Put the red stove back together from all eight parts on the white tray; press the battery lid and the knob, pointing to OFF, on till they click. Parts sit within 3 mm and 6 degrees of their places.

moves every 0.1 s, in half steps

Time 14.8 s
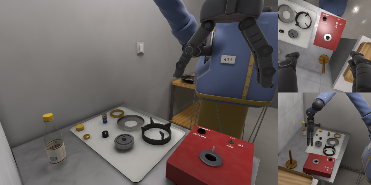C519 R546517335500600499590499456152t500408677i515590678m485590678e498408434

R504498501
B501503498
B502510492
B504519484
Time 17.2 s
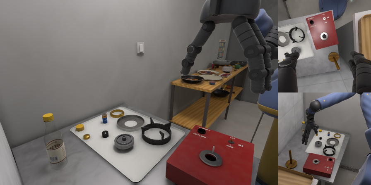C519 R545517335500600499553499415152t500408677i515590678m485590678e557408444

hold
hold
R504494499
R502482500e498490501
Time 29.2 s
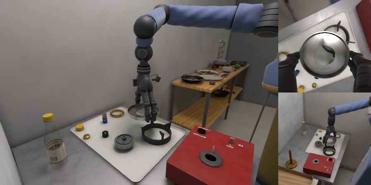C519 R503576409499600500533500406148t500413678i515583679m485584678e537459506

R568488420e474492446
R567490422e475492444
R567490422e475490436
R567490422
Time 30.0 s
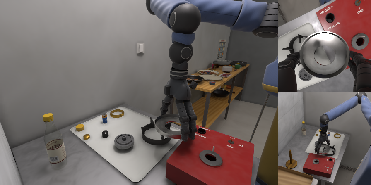C519 R534573371500600500533500406148t500413678i515583679m485584678e526450473

R565490424e486490418
R565492424
R564492425
R558494432500500500500
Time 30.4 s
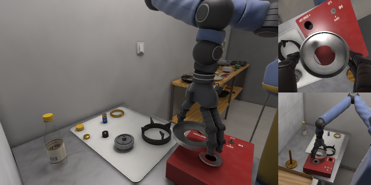C519 R548572354500600500533500406148t500413678i515583679m485584678e523448453

R547496444e496500435
R540498455e499498448
R529498468
R519500480
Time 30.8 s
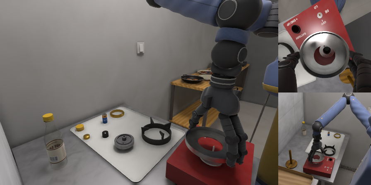C519 R556573345500600500533500406148t500413678i515583679m485584678e522447440

R511502488
R508502494
hold
R502496499
hold
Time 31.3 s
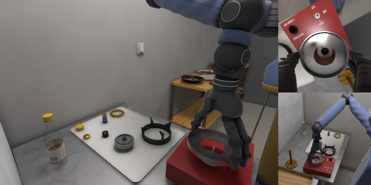C519 R557574344500600500533500406148t500413678i515583679m485584678e522448438

hold
hold
Rt500531506m500473505
hold
R502498500
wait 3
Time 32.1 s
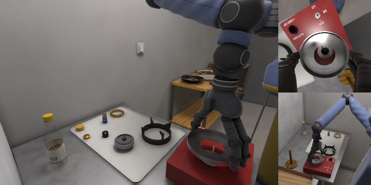C519 R556574344500600500533500406148t500413678i515583679m485584678e522448438

R504506499
R504518499
R502528499
R502532499
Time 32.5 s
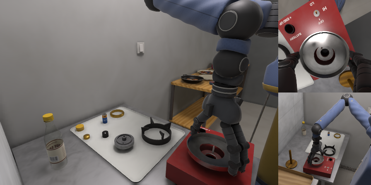C519 R557579344500600500533500406148t500413678i515583679m485584678e522451437

R504526499
R504516499e499510498
R504512501
R504512501
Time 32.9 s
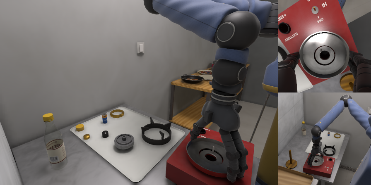C519 R557584344500600500533500406148t500413678i515583679m485584678e521454436

R502510499
R502506499
hold
hold
hold
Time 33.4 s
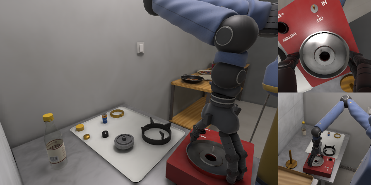C519 R557586344500600500533500406148t500413678i515583679m485584678e521456436

Rt500515504i500487503m500487503
Rt500501500i500500501m500500501
R502496500t500499500i500502500m500502500
R502494500t500498500i500503500m500503500
R502484499t500497500i500503500m500503500
R500472500t500501501i500499501m500499501
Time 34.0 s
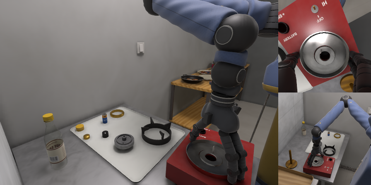C519 R557584344500600500533500406152t500409677i515587679m485587678e521455436

R485464509500502500500t500499500i500502500m500502500
R464462522500506500500i500503500m500502500
R440472534500514500500t500498499e503484561
R426486541500524500500i500502499
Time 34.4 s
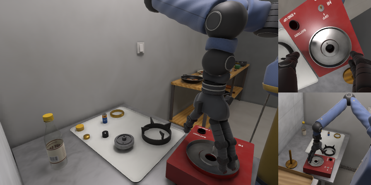C519 R551578347500600499530499405152t500409677i515590678m485590678e522451445

R419496543502530500500m500501500
R419500542502534500500
R424502539500534502500e504510557
R426504541500534502500e505508553
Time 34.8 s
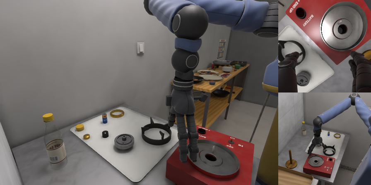C519 R530578358501600500503500400152t500408677i515590678m485591678e522453459

R423504542501536502500
R421504542501536502500
R424506541500534502500
R426506541500534502500e505512536
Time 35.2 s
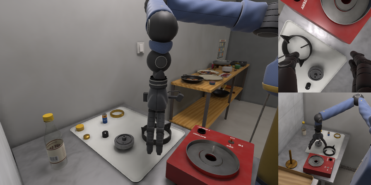C519 R512579368500600499476500403152t500408677i515591678m485591678e524456469

R423506542501534502500
R424506541501534502500
R423510542500534500500
R424514541500530500500e502516517
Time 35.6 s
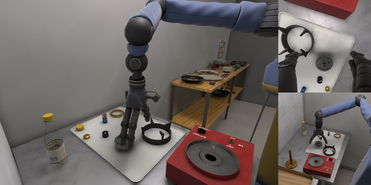C519 R495582377501600500451500413152t500408677i515591678m485591678e525459475

R433516535501520502500
R452518525501512502500
R471518515
R485516509500502502500
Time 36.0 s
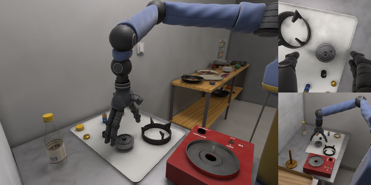C519 R483587384501600500442501419152t500408677i515591678m485591678e524461475

R495510503
R500504500
R502500499
hold
